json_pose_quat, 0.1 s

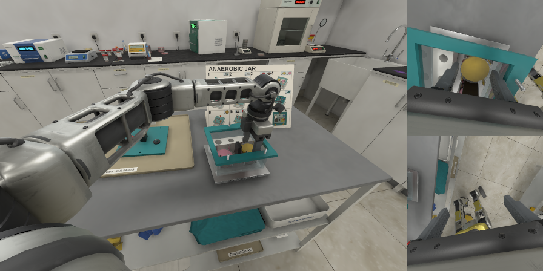R 331 -249 360, 0 0 -100, -29 -96 0, 110. L 545 104 87, 0 0 -100, -75 -66 0, 63. Base. Camera 115 43 453, 68 39 -62, 50 -86 0
{"right": {"position": [0.331, -0.249, 0.360], "rotation": [0.000, -0.989, 0.148, -0.001], "gripper": 0.110}, "left": {"position": [0.545, 0.104, 0.087], "rotation": [0.001, -0.911, 0.413, 0.001], "gripper": 0.063}, "base": [0.000, 0.000, 0.000]}

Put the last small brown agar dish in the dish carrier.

{"right": {"position": [0.330, -0.249, 0.360]}, "left": {"position": [0.545, 0.105, 0.121], "rotation": [0.001, -0.913, 0.409, 0.001]}}
